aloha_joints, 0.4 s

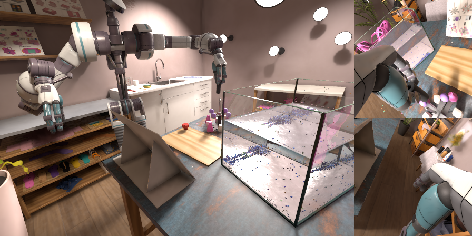R joints -3 44 14 140 38 -87 25, 447 -362 251, 0 0 -100, 100 0 0, 119, tips 21 -14 152, 30 130 154, 6 130 155. L joints 97 102 -96 123 84 -45 4, 475 501 325, 0 -1 -100, -95 32 -1, 15, tips 22 -38 153, 31 -74 154, 6 -74 154. Torso joints 554. Camera 1262 -199 470, -84 42 -34, 47 88 -7
[1.696, 1.780, -1.671, 2.151, 1.463, -0.787, 0.068, 0.13, 0.022, -0.038, 0.153, 0.031, -0.074, 0.154, 0.006, -0.074, 0.154, -0.048, 0.771, 0.237, 2.444, 0.665, -1.515, 0.441, 1.00, 0.021, -0.014, 0.152, 0.030, 0.130, 0.154, 0.006, 0.130, 0.155, 0.554]

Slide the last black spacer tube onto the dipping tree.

[1.663, 1.801, -1.688, 2.114, 1.501, -0.741, -0.019, 0.00, 0.023, -0.054, 0.148, 0.029, -0.065, 0.151, 0.006, -0.068, 0.152, -0.046, 0.772, 0.237, 2.445, 0.665, -1.517, 0.442, 1.00, 0.021, -0.014, 0.152, 0.030, 0.130, 0.154, 0.006, 0.130, 0.155, 0.554]
